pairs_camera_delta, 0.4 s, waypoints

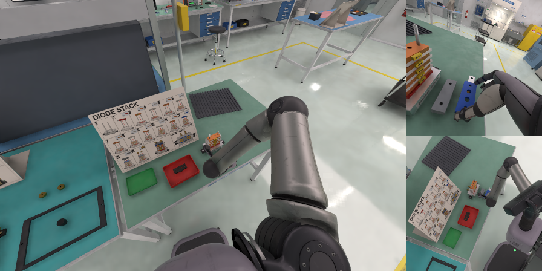R 107 122 711, -10 18 98, 98 -18 13, 47, tips 12 -3 105, 12 77 105, 5 38 53, -8 35 47. Base. Head -18 52. Camera 674, 0 -61 -79

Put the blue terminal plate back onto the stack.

position x=-34 y=-121 z=-42 rotation rx=-0.2 ry=-0.3 rz=-0.9 grip=-15 thumb thumb_x=+1 thumb_y=+20 thumb_z=+1 index index_x=+1 index_y=-19 index_z=+0 middle middle_x=+0 middle_y=+0 middle_z=+0 ring ring_x=+0 ring_y=+0 ring_z=+0 | base forward=+0 left=+0 turn_left=+0.0 | head pan=+0.0 tilt=-0.2
